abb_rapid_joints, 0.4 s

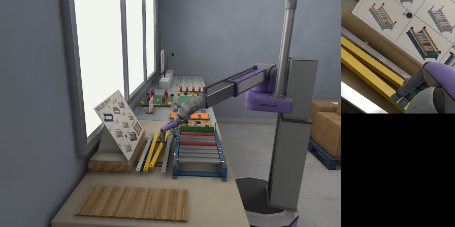R joints -56 79 214 -27 -49 56, 533 627 64, -2 10 -99, 97 24 1, 24, tips 15 28 122, 21 67 123, 4 67 123, -12 67 120, -28 71 108. Torso joints 700. Base. Camera 123 1858 633, 29 -91 -29, -95 -31 1
MoveAbsJ [-55.9,78.6,213.9,-27.2,-49.2,56.4], vmax, fine, tool0;
g_MoveTo 23.5;
Set_thumb [15.0,28.3,122.3];
Set_index [21.1,66.8,123.3];
Set_middle [4.4,66.8,123.0];
Set_ring [-12.4,67.5,119.6];
Set_little [-28.1,70.5,108.1];
Set_torso [699.8];
Set_base [0.0,0.0,0.0];

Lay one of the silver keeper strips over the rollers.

MoveAbsJ [-55.8,77.9,216.5,-27.0,-48.7,56.5], vmax, fine, tool0;
g_MoveTo 22.9;
Set_thumb [15.1,28.3,122.4];
Set_middle [4.4,66.7,123.0];
Set_ring [-12.5,67.8,119.6];
Set_little [-27.9,69.9,108.1];
